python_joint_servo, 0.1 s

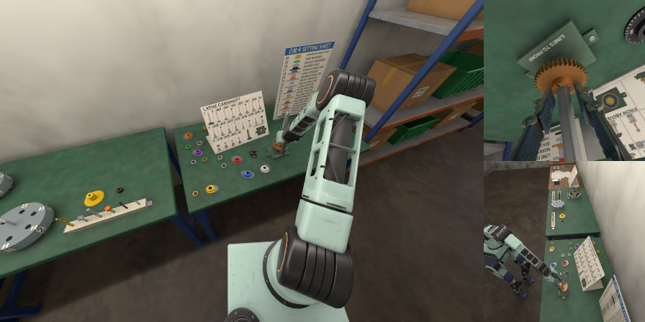R joints 23 58 11 94 8 -7 -25, 698 -148 97, 59 -6 -81, 7 100 -2, 35. Torso joints 433. Base. Camera -4 130 804, 62 -4 -78, -6 -100 0
arm.servo_j([0.398, 1.012, 0.193, 1.638, 0.140, -0.119, -0.430])
arm.gripper.move(0.035)
torso.move(0.433)
base.move(0.000, 0.000, 0.000)

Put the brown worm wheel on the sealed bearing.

arm.servo_j([0.413, 1.016, 0.209, 1.637, 0.128, -0.115, -0.434])
arm.gripper.move(0.056)
